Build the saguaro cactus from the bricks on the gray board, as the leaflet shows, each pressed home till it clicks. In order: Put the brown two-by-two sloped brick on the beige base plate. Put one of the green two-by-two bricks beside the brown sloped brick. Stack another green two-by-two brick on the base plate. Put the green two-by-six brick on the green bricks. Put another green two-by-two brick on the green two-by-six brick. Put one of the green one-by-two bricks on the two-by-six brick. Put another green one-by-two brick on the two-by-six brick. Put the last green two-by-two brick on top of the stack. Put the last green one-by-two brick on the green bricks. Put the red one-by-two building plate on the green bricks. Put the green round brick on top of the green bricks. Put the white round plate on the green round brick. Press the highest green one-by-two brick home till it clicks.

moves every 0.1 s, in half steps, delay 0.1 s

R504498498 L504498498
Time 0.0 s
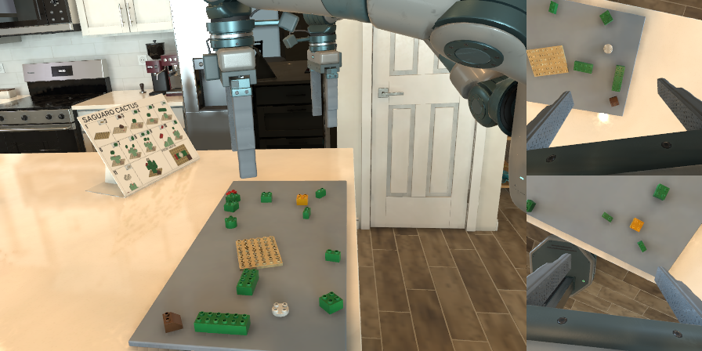C520 R535567529500600500485500599128e602491582 L489553415500600500515500401128e560502370

B500497497
B501490490
R502498502 B503479480
B504468471
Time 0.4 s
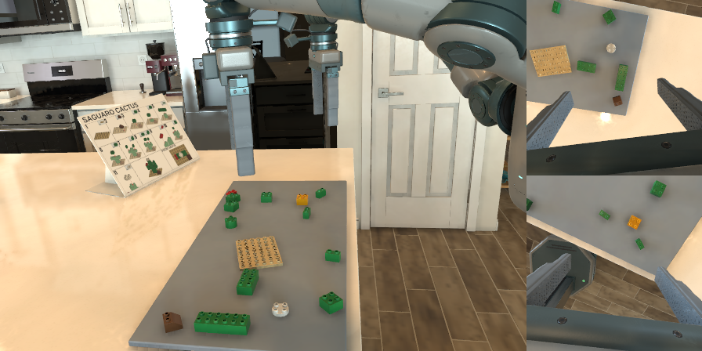C520 R537566535500600501488499599128e605491588 L487553422500600501512501401128e557502377

B505459462
B505451454
B505445447
B505440443
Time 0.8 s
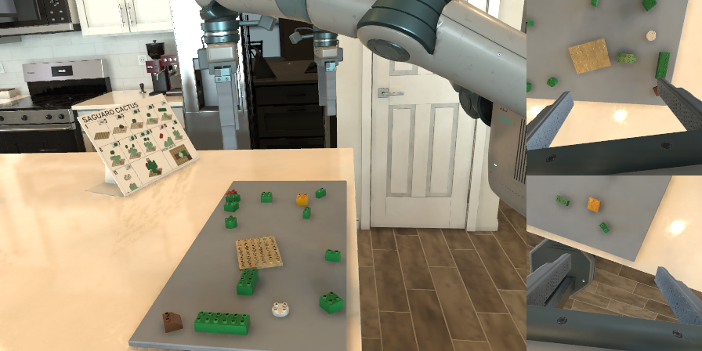C520 R545567572500600500501500600128e619491614 L481554466500600500499500400128e544502411

B505437441
B505436440
B506438440
B506441443
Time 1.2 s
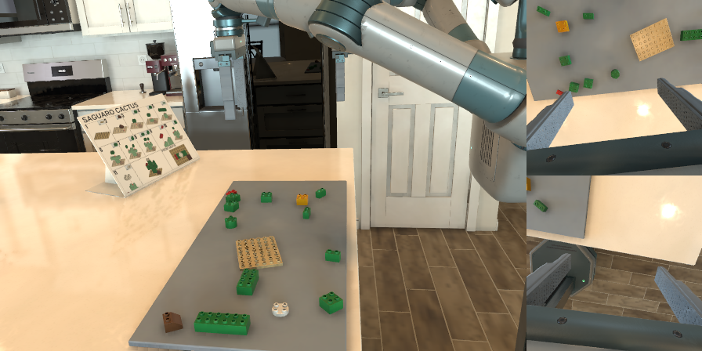C520 R564567617500600500519500598128e645491645 L482553525500600500481500402128e535502458

B505445448
B504451454
B504460461
B504469470
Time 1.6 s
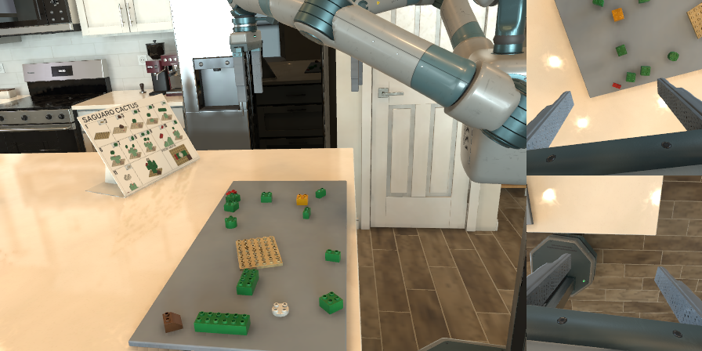C520 R584567650500600499532501595128e668491665 L491553570500600499468499405128e533502496

B503479480
B501489490
hold
hold
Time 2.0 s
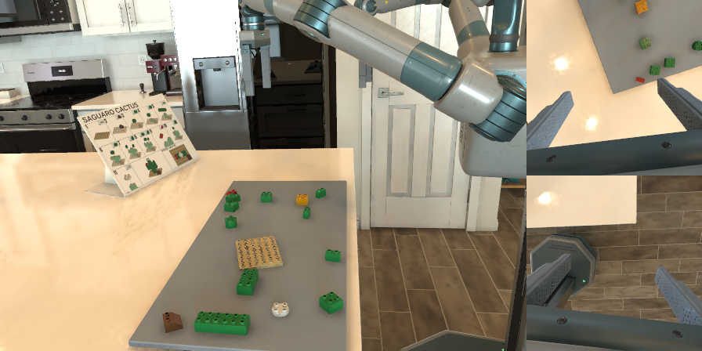C520 R590567658500600500536500593128e674490671 L494554581500600499464499407128e533502506

hold
hold
hold
hold
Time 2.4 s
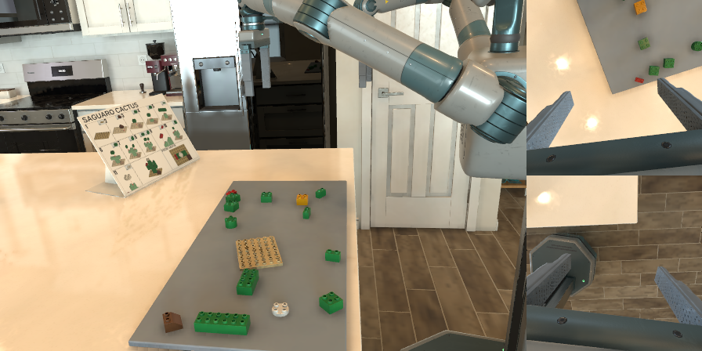C520 R590567657500600500536500593128e674491671 L494553581500600500464500407128e534502507

hold
hold
hold
hold
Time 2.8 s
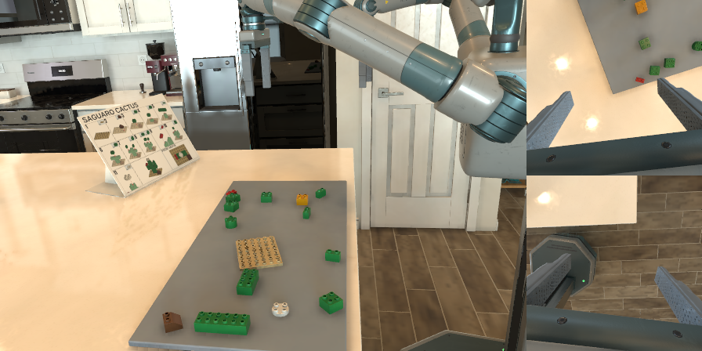C520 R590567657500600500536500593128e674491671 L494553581500600500464500407128e534502507

hold
L497504480500498500460
L492512457500496500460
L482522422502492500460
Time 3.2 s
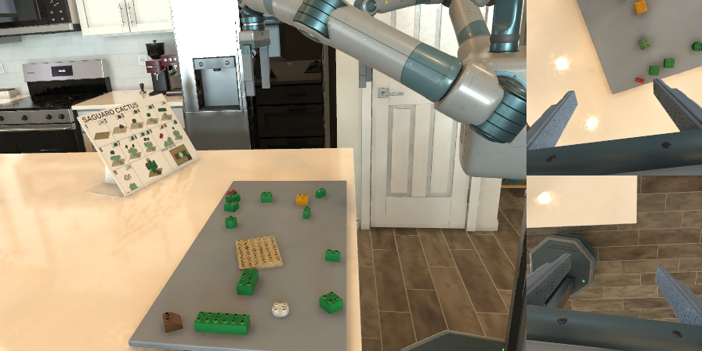C520 R590567658500600500536500593128e674491671 L493554579500600500465500406088e533502504

L476532394502488500461
L470538375500486500500
L468542365500484500500e474510378
L468544363500484500500e480514378
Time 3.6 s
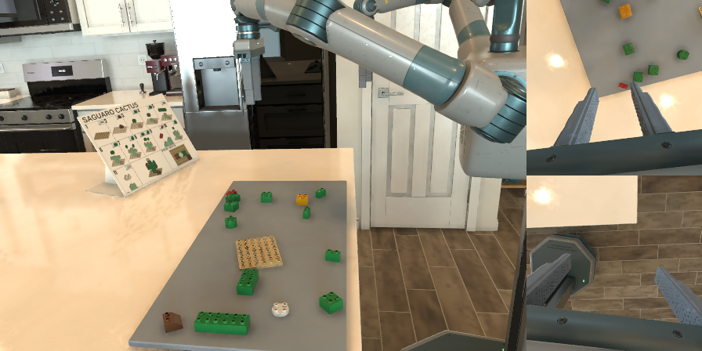C520 R590567657500600500536500593128e674491671 L488560561500600500472500404049e528503485

L468546361500484500500e486518377
L468546361500484500500e489524380
L468546359500484498500e493528386
L468546359500484498500e498530389
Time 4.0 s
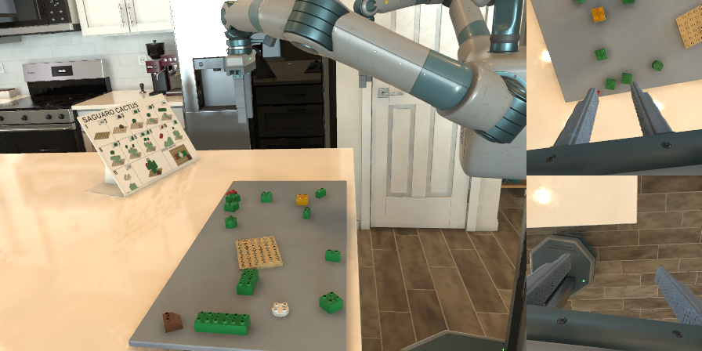C520 R590567657500600500536500593128e674491671 L483568538500600500481500402049e526505464

L468548359500484500500e502532393
L468546359500486500500e505534397
L468546359500486500500e509536400
L468546359500484500500e512536406
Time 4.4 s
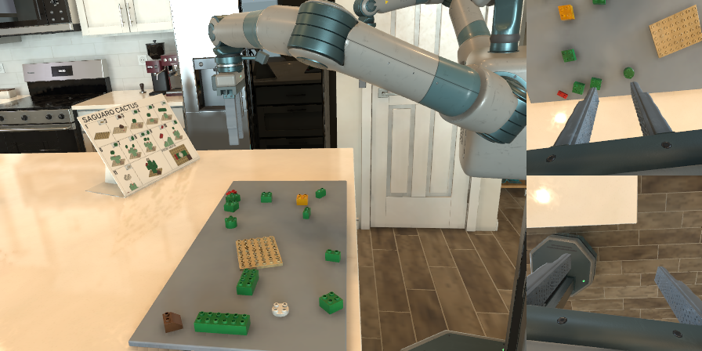C520 R590567657500600500536500593128e674491671 L477576515500600501489501401049e527510445

L468548361498484500500
L466548361498484500500
L468550363498484500500
L468550361500484500500
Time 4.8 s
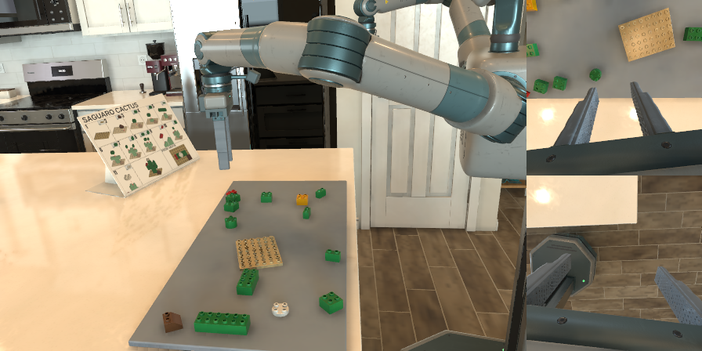C520 R590567657500600500536500593128e674491671 L471584493500600500498500400049e530517430

L468550361500484500500e521540431
L468550361500484500500e520538439
L468548361498484500500e521536445
L468550363498484500500e518538451
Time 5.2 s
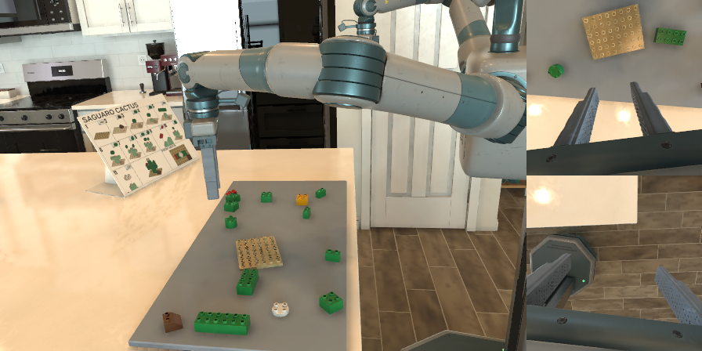C520 R590567657500600500536500593128e674491671 L465593470500600501508501400049e534524419

L468550363498484500500e515538458
L466552363500486500500e514536464
L467552365500486502500
L468552365498484502500
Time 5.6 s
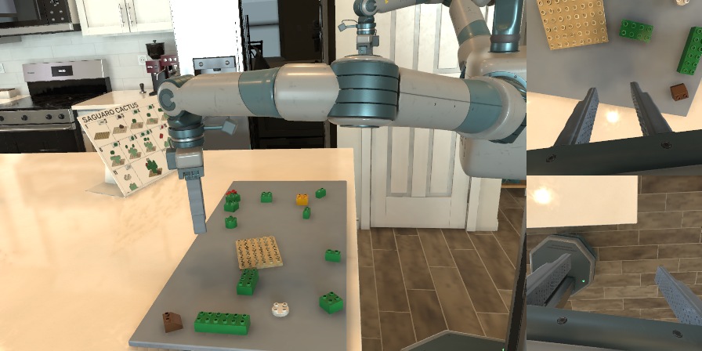C520 R590566657500600500536500593128e674491671 L459601448501600501516501401049e537530411

L468554365498484502500
L471554369498484500500
L470554377498484500500
L476550392498486502500
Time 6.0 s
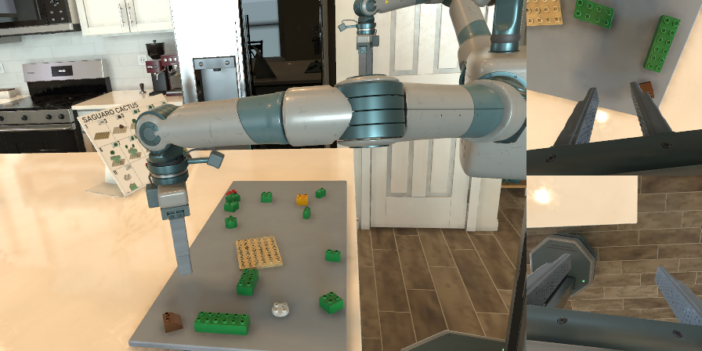C520 R590566657500600500536500593128e674491671 L454611426501600501525501403049e537537408

L481544412498486502500
L488536437498490502500
L491526461
L495516480
